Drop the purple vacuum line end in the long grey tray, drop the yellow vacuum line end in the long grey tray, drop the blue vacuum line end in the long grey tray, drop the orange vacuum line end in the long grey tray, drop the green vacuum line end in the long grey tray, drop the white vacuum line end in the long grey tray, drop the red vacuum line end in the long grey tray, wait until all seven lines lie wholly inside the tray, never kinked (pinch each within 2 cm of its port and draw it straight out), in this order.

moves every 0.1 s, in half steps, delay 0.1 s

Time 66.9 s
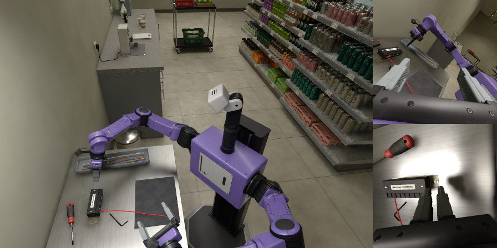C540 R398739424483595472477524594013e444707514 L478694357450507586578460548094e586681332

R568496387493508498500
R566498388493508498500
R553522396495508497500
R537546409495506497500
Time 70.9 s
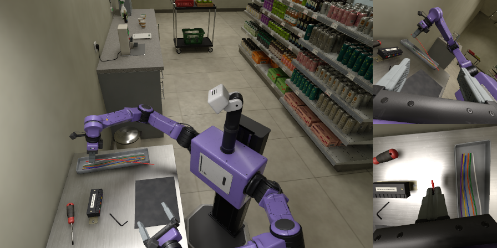C540 R387726447478596485469508595002e446704517 L478694357450507586578460548094e586681332

R423492608513490507500
R425502604512490508500
R437538584510494510500
R451578560506496511500
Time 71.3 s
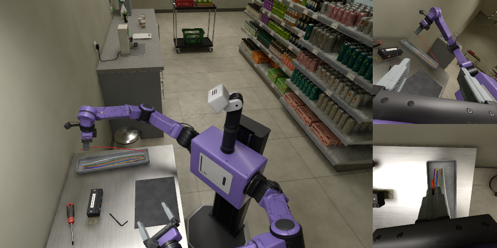C540 R373725466475596490463500593002e447704519 L478694357450507586578460548094e586681332

R468610531502498512500
R480620511497498512500
R490612500496498511500
R495594497495500509500
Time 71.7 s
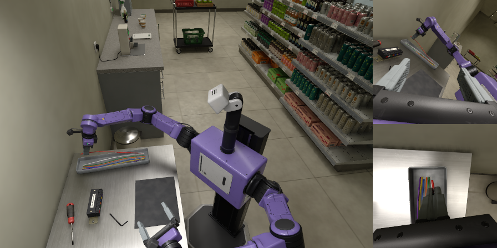C540 R368744471469595491462496592002e450711525 L478694357450507586578460548094e586681332

R497570497
R499546498498500504500
R500524500
hold
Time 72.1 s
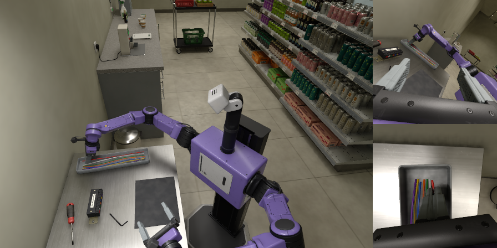C540 R367756471465593489462497592002e452715528 L478694357450507586578460548094e586681332

hold
hold
R500494500500500500514
R501486502500500500511
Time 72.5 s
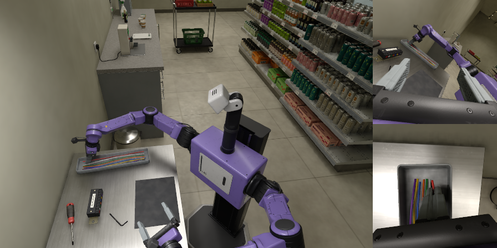C540 R367757471465593489462497592002e452715528 L478694357450507586578460548094e586681332

R504470502
R510452502
R522428505
R536408507
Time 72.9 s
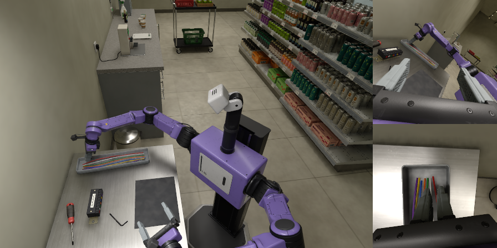C540 R368750471465593489462497592013e452715528 L478694357450507586578460548094e586681332

R556402512
R567404516
R573414518
R571426518
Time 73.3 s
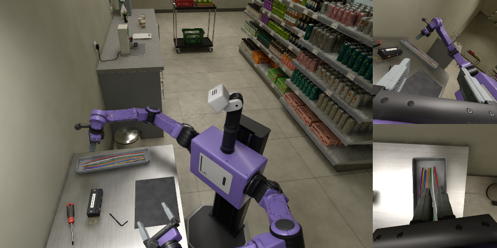C540 R378733474465593489462497592013e454716530 L478694357450507586578460548094e586681332

R556446512
R537464508
R518482503
R507494502
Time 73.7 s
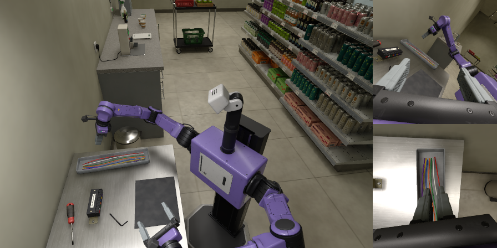C540 R388723476465593489462497592013e456717533 L478694357450507586578460548094e586681332

hold
hold
hold
hold
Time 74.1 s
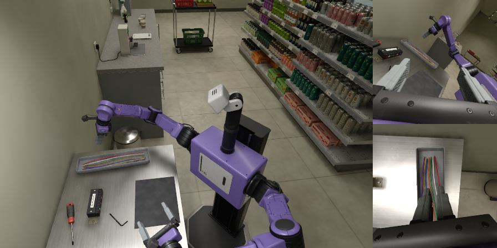C540 R388723476465593489462497592013e456717533 L478694357450507586578460548094e586681332

hold
hold
hold
hold
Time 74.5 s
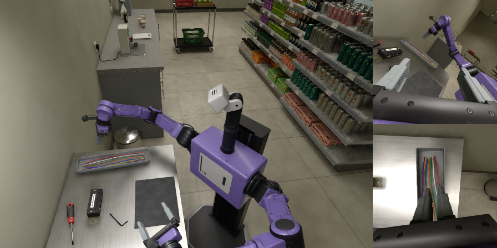C540 R388723476465593489462497592013e456717533 L478694357450507586578460548094e586681332

hold
hold
hold
hold
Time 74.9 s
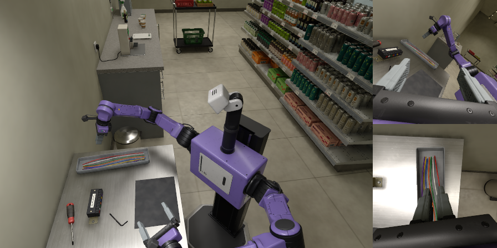C540 R388723476465593489462497592013e456717533 L478694357450507586578460548094e586681332

hold
hold
hold
hold
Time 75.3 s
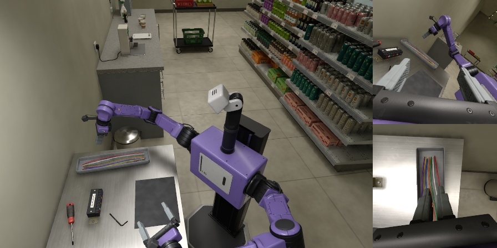C540 R388723476465593489462497592013e456717533 L478694357450507586578460548094e586681332

done
